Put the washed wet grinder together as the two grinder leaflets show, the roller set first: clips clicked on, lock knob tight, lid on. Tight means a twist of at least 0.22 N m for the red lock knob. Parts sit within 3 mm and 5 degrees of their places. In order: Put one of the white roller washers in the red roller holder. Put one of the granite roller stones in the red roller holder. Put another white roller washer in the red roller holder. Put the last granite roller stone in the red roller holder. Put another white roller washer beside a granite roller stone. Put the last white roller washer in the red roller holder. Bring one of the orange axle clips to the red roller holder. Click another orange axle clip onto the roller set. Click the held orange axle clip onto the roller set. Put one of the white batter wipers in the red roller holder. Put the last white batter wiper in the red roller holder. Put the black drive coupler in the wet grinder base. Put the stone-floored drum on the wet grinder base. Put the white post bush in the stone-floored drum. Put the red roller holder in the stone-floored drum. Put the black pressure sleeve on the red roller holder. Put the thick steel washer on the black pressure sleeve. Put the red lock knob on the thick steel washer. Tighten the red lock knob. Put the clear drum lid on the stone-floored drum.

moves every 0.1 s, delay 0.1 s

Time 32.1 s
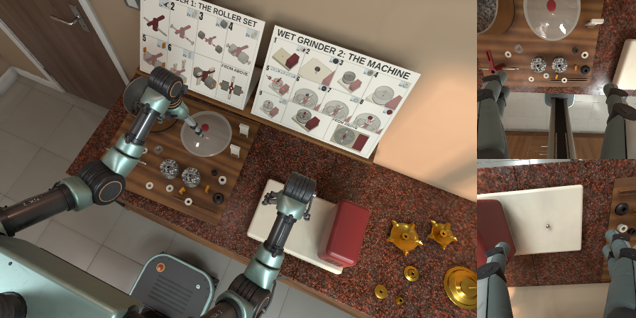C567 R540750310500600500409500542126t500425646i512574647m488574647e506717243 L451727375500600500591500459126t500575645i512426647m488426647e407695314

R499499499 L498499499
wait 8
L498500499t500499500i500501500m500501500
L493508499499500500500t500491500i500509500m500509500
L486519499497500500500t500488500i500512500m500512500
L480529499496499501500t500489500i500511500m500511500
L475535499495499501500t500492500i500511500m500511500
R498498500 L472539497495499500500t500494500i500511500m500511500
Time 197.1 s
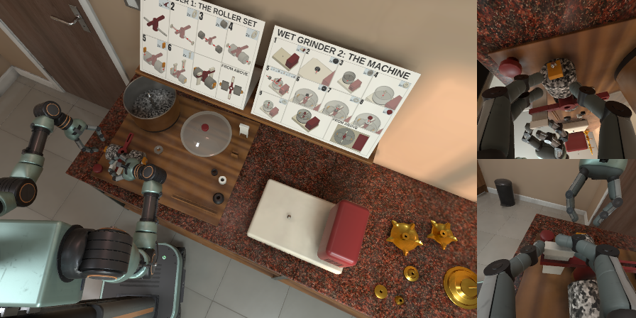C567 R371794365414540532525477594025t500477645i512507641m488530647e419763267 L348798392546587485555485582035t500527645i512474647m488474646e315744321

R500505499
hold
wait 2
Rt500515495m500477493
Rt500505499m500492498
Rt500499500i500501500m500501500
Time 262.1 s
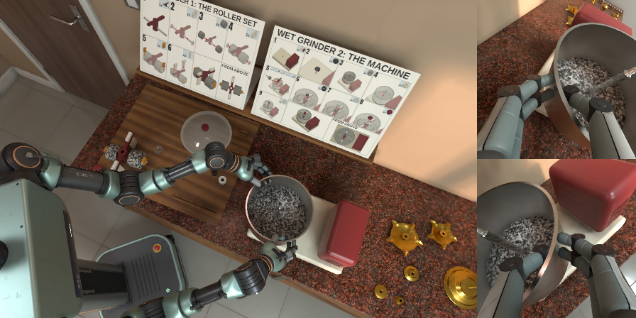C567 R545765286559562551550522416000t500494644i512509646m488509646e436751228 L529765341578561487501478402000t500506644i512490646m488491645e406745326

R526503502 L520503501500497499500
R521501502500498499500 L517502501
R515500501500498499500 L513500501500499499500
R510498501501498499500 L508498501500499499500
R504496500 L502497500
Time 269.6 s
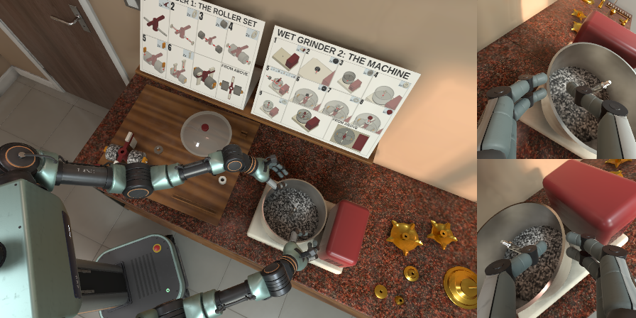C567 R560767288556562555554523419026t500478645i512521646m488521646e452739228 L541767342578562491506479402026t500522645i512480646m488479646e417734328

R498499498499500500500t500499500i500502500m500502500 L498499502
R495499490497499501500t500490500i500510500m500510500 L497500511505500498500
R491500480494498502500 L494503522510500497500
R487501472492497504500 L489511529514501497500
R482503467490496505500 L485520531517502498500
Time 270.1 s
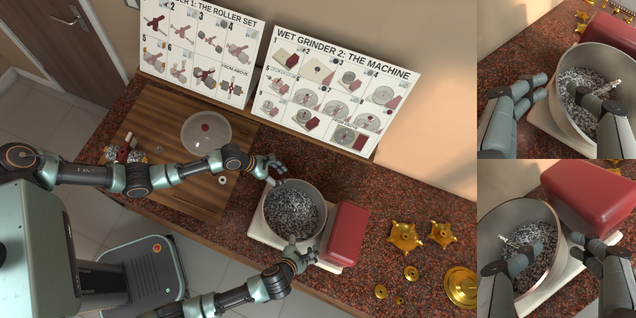C567 R559767285555564554555521419036t500473645i512526646m488526646e451740226 L541767345579561494505484401026t500522645i512480646m488479646e416735330

R478508466488495506500 L484526523515503501500
R473514466487494508500 L484528514512504504500
R470517469487493509500 L486524507508504504500
R468519471487493510500 L489517504506503503500
R467521474488493510500 L494508502
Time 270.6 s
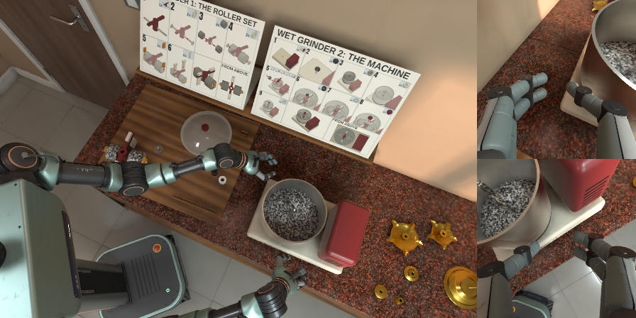C567 R545774265540582541562509422045t500468645i512531646m488531646e448745217 L532781358578563506499511401026t500522645i512480646m488479646e410741332

R467523474488492510500
R467523475488492510500
R467522475488493510500 L499498499
R467522475489493509500 L499499499500501500500
R468520476489493509500
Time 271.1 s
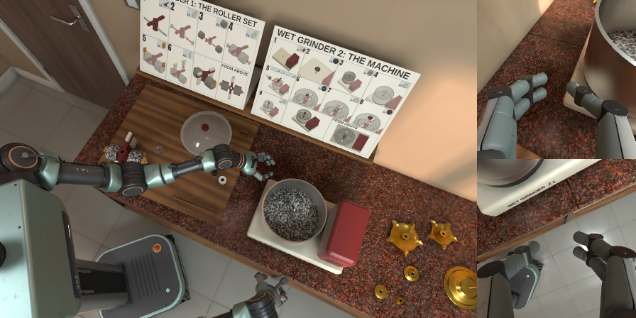C567 R527787250519595525571504429045t500468645i512531646m488531646e442750211 L531784359577563506497513401026t500522645i512480646m488479646e410742332

R471518478490494508500 L498498500500500500500
R476514483493495507500
R482511487494496505500 L499499500
R487507490496497504500
R492503495
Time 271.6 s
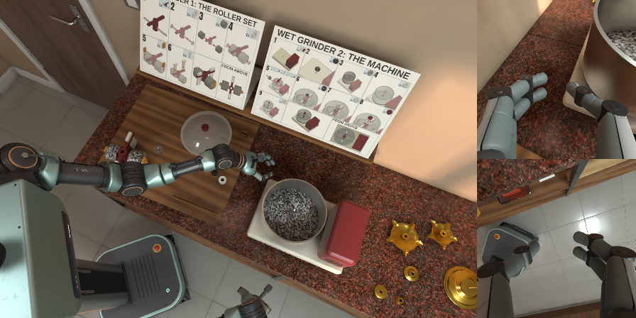C567 R514796239505599512577504436045t500468645i512531646m488531646e436753208 L531784359577564506497513401026t500522645i512480646m488479646e410741332

hold
R500499500499500500500
hold
hold
hold
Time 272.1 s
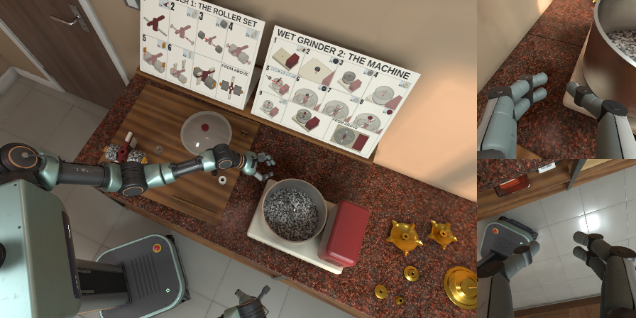C567 R512797237502600509578504438045t500468645i512531646m488531646e436754208 L531784359577564506497513401026t500522645i512480646m488479646e410741332

hold
B499500504
B498500515
B495499531
R498498501 B493498546
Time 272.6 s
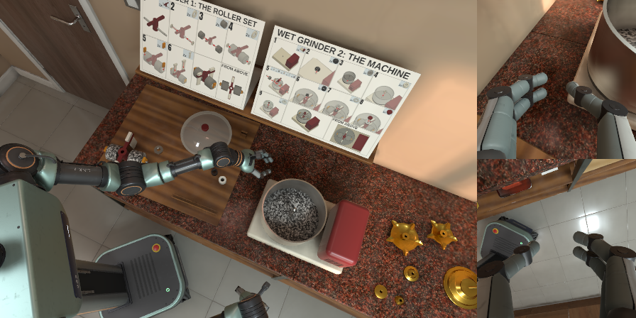C567 R512798242502600509580504440045t500468645i512531646m488531646e436754209 L528784363577564508500513401026t500522645i512480646m488479646e408741333

B491497557
B490497565
B490497568
B490498566
B491498559
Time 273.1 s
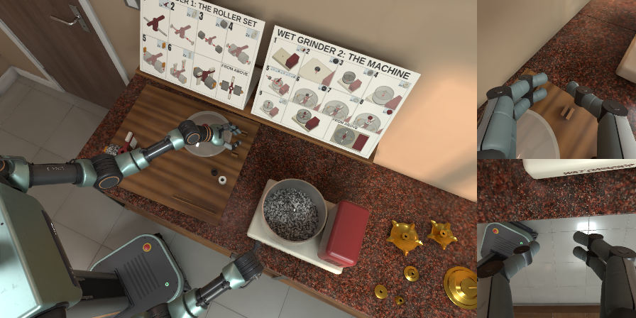C567 R508797270500600509591504458045t500468645i512531646m488531646e441754223 L499784393573564524520513403026t500522645i512480646m488479646e387741339

B493498549
B495498538
B497499521
B500500510
B504502514
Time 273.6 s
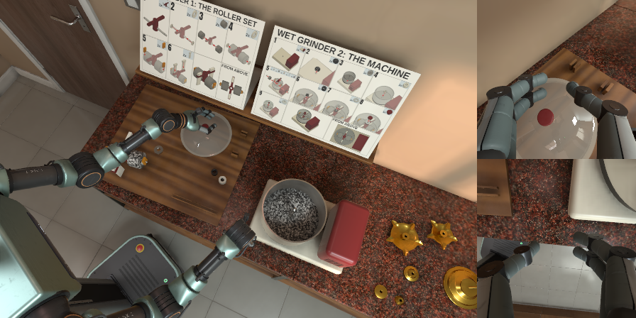C567 R501797293499600508596504474045t500468645i512531646m488531646e443753236 L471784412569563536536513408026t500522645i512480646m488479646e370741340

B508504529
B511506544
B514507557
B516509565
B517509567
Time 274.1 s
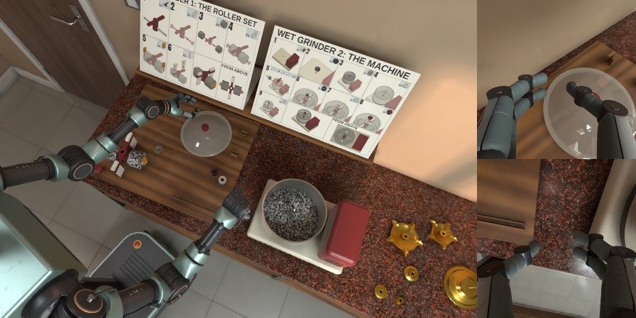C567 R497798316497600509599504486045t500468645i512531646m488531646e446753252 L452784431563564544548513413026t500522645i512480646m488479646e361741346

B516509565
B514507560
B512506549
B509504537
B505503522
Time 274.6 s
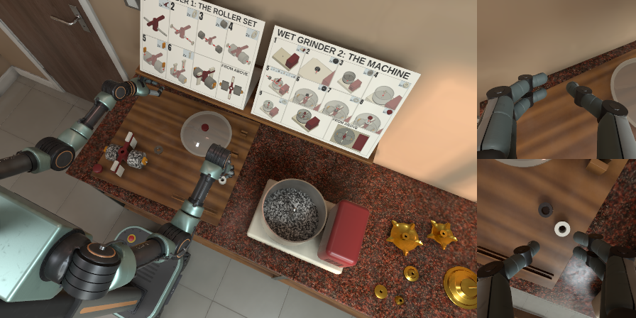C567 R479797359496600507599504511045t500468645i512531646m488531646e446754283 L407784459551564558567513427026t500522645i512480646m488479646e341742354

hold
hold
hold
hold
hold
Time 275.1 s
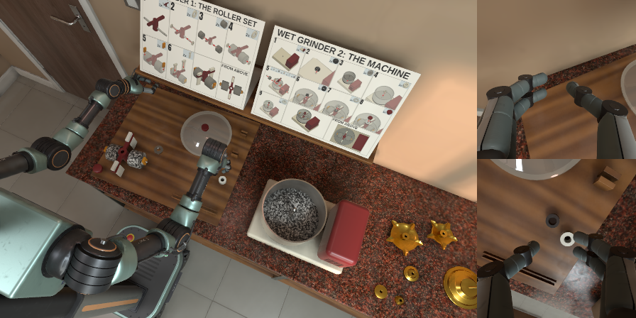C567 R477797362495600507599504513045t500468645i512531646m488531646e446754287 L403784461549563560569513429026t500522645i512480646m488479646e338742355

hold
hold
hold
hold
hold
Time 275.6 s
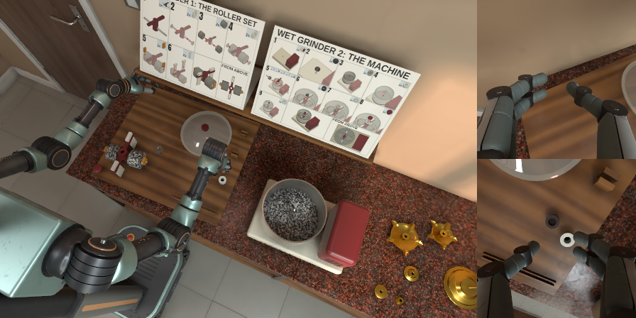C567 R477797363495600507599504513045t500468645i512531646m488531646e446754288 L403784461549564560569513429026t500522645i512480646m488479646e338741355

R506502494498499498500
R511505489495499497500
R512506488495499497500
R511505490496499497500
R506502494
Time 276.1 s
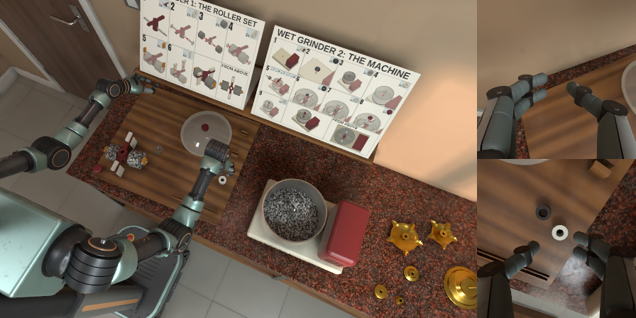C567 R481799360498600502599501514045t500468645i512531646m488531646e447753287 L403784461549564560569513429026t500522645i512480646m488479646e338741355

hold
hold
hold
R498508499
R498516499
R499520499499500500500
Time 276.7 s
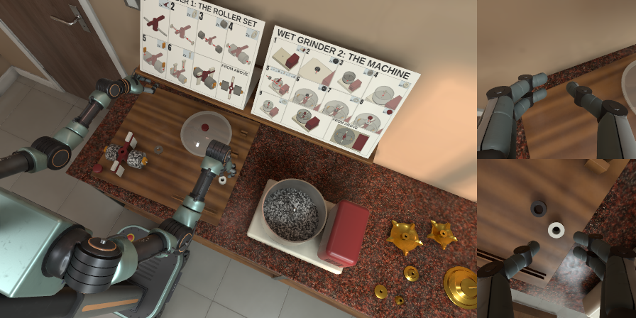C567 R482802358500600500599500515045t500468645i512531646m488531646e447753287 L403784461549564560569513429026t500522645i512480646m488479646e338741355

R499521499
R499521499
R499519499
R499516499
R499512499
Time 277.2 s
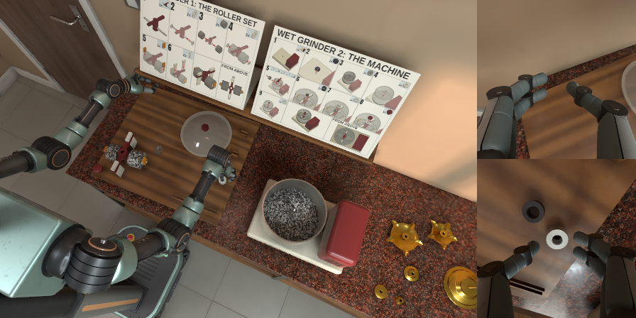C567 R482814358500600499599500515045t500468645i512531646m488531646e446754287 L403784461549564560569513429026t500522645i512480646m488479646e338741355

R499506499
hold
hold
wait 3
R500499500
hold
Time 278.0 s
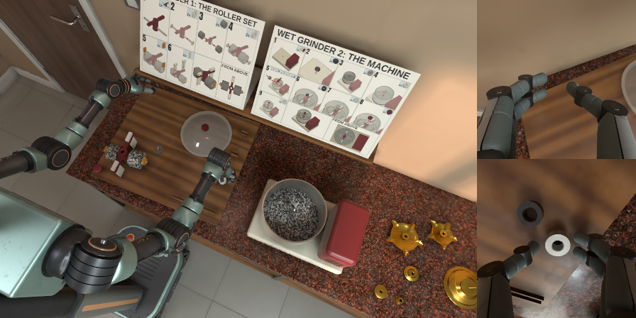C567 R482817358500600499599500515045t500468645i512531646m488531646e445754287 L403784461549564560569513429026t500522645i512480646m488479646e338741355

R500498500
hold
hold
Rt500504500i500496500m500496500
Rm500495500
Rt500504500i500495500
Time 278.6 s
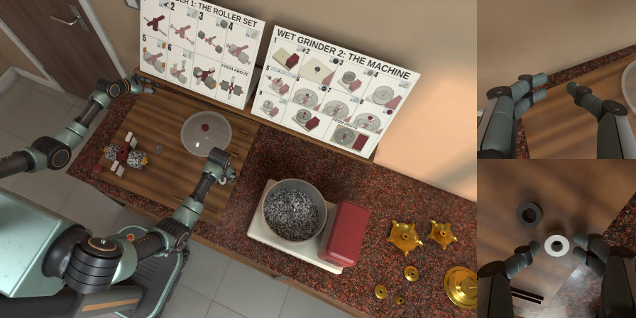C567 R482817358500600499599500515042t500470645i512529646m488529646e445754288 L403784461549564560569513429026t500522645i512480646m488479646e338741355

Rt500504500i500496500m500495500
Rt500504500i500496500m500495500
Rt500504500i500496500m500495500
Rt500504500i500496500m500495500
Rt500504500i500496500m500495500
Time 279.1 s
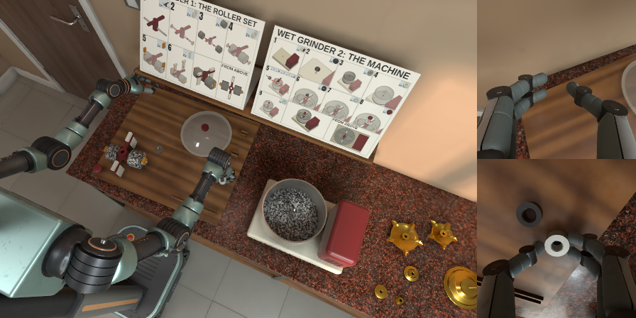C567 R482817358500600499599500515029t500476645i512523646m488522646e445754288 L403784461549564560569513429026t500522645i512480646m488479646e338741355

Rt500499500i500501500m500499500
Rt500504499i500497499m500497499
Rt500510497i500493498m500494498
Rt500514495i500490497m500491497
hold
Rt500512496i500490497m500490497
Ri500489497
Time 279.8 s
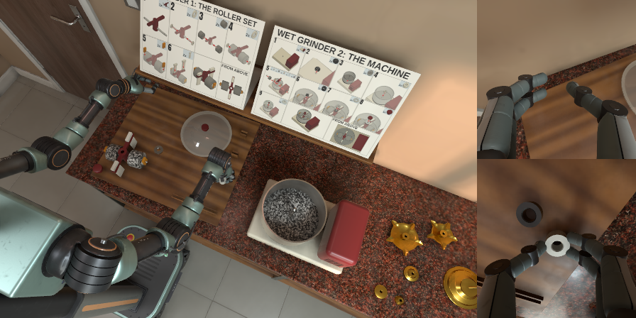C567 R482817358500600499599500515025t500478645i512522646m488520646e445754288 L403784461549564560569513429026t500522645i512480646m488479646e338741355

hold
hold
R499488499
R501476499
R511468497500499500500
R521464495500499501500
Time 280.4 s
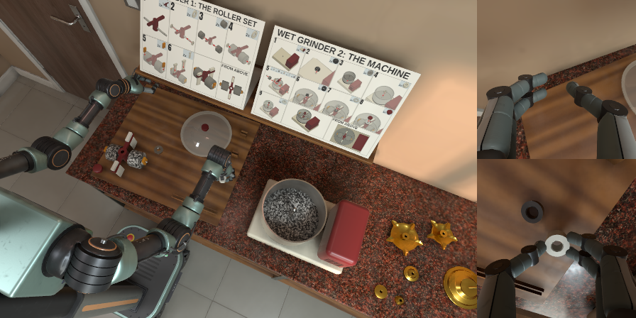C567 R483811358500600499599500515025t500478645i512521646m488520646e446754287 L403784461549564560569513429026t500522645i512480646m488479646e338741355

R529462494500498502500
R533461493500498502500
R534460492500498501500
R534460490501498501500
R533461490502498500500
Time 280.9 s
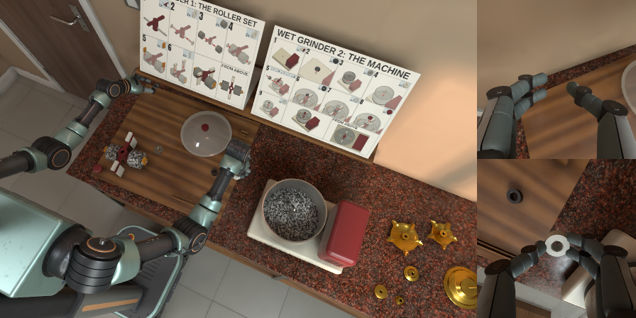C567 R500790355498600500598502519025t500478645i512521646m488520646e460746287 L403784461549564560569513429026t500522645i512480646m488479646e338741355

R533462489502497500500
R533464487502497499500
R534464485502497499500
R535466481502497499500
R534470477502497499500
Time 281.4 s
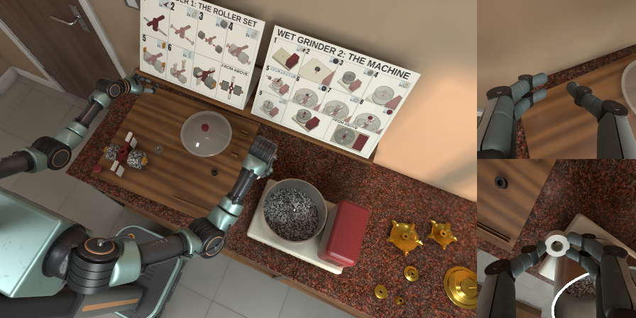C567 R520770348498600504597501524025t500478645i512521646m488520646e475735284 L403784461549564560569513429026t500522645i512480646m488479646e338741355

R534474472501496499500
R534477468500496499500
R533482464499496499500
R530487462498497498500
R528492461497497498500
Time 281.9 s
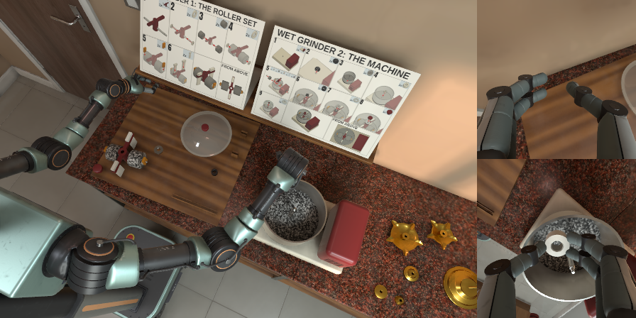C567 R539758331499600504595500531025t500478645i512521646m488520646e486723274 L403784461549564560569513429026t500522645i512480646m488479646e338741355

R527496460497496499500
R522501463498497500500
R517504468499497500500
R513504475499498499500
R508503482499499499500
